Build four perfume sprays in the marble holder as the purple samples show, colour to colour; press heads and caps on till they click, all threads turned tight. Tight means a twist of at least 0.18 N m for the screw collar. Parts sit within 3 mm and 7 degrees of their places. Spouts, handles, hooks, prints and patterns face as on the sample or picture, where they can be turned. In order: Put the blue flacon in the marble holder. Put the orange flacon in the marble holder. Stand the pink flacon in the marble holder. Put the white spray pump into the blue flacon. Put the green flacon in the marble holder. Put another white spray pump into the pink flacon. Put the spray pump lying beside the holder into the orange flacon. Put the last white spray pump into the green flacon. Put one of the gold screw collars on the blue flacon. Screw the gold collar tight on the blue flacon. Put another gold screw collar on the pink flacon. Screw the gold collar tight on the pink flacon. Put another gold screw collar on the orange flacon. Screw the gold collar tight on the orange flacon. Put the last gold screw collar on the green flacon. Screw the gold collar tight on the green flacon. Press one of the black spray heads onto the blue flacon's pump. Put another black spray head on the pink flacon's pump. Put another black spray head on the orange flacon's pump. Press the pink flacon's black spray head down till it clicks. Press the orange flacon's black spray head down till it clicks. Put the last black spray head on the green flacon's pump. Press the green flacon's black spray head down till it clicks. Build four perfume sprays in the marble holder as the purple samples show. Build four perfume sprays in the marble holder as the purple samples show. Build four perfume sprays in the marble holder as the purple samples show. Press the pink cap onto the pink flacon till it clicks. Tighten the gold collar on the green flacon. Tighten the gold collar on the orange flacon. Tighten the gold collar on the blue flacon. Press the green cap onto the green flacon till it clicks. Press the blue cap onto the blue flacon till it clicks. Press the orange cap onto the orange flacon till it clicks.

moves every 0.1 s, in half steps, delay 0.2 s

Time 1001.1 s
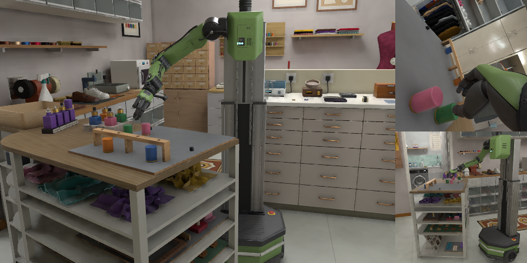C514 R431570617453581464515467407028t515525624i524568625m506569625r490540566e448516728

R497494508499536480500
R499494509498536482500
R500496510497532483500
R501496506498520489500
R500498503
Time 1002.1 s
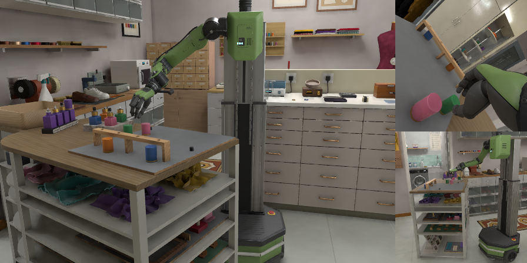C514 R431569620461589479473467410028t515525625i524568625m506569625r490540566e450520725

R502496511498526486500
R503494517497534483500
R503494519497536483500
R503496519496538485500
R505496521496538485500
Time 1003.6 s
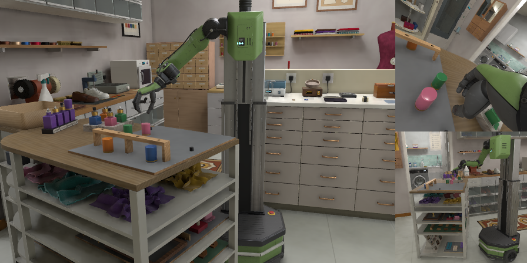C514 R436566637481598493407480468028t515525625i524568625m506569625r490540566e455527722

R513508531499538492500
R512516528500538490500
R510530524501534488500
R507538517502530490500
R504544512502524490500
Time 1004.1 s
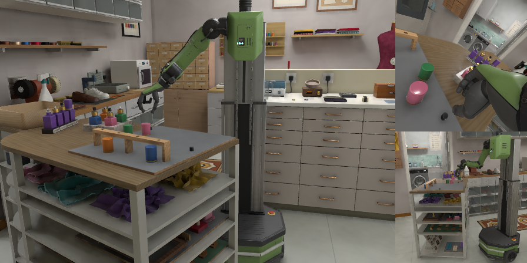C514 R440568645488599496401488501028t515525625i524568625m506569625r490540566e459532720

R504546508504520491500
R504542505504516491500
R503534502503512492500
R502520501
hold
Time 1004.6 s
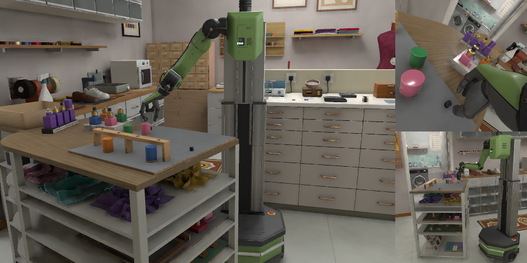C514 R441579648497600501402496519028t515525625i524568625m506569625r490540566e465538717

hold
hold
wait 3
R501498498
hold
hold
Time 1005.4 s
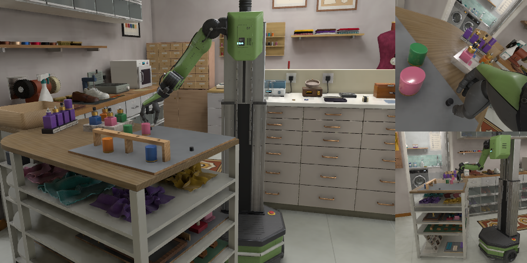C514 R441581648498600501402497521028t515525625i524568625m506569625r490540566e466539716

R500500500
R500502500500498500500
R499510494500492500500
R500520490500486497500
R500524490500486497500
R499524492500490497500
R499522494
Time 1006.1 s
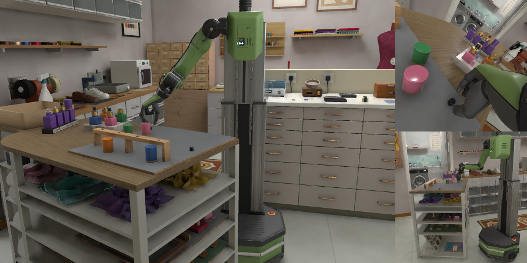C514 R441583646498600500401498516028t515525625i524568625m506569625r490540566e466539717

R501518496500498497500
R501510498
hold
hold
Rt500505500i500496500m500497500
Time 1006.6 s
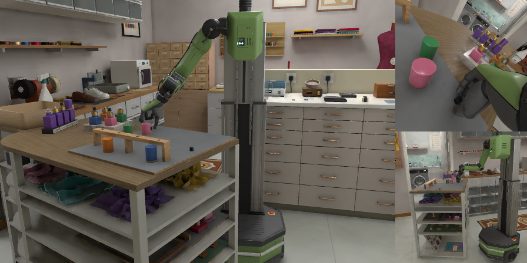C514 R441588645501600500401501511028t515525625i524568625m506569625r490540566e468540717

Rt500506500m500496500
Ri500495500m500496500
Rt500505500i500495500m500496500
Rt500504500i500495500m500496500
Rt500505500i500495500m500496500
Rt500505500i500495500m500496500
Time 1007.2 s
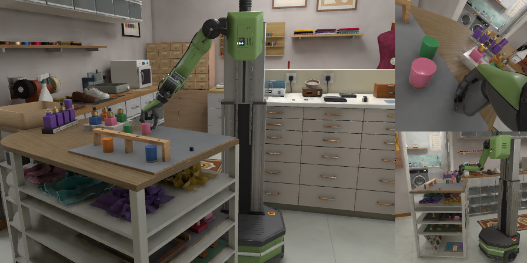C514 R441588645501600500401501511017t515532625i524562625m506564625r490540566e468540717

Rt500500499i500500499m500496501
Ri500500499m500496500
Rt500508498i499495499m500498499
Rt502522493i498489497m500494496r500500497
Rt503528489i497486495m500491494
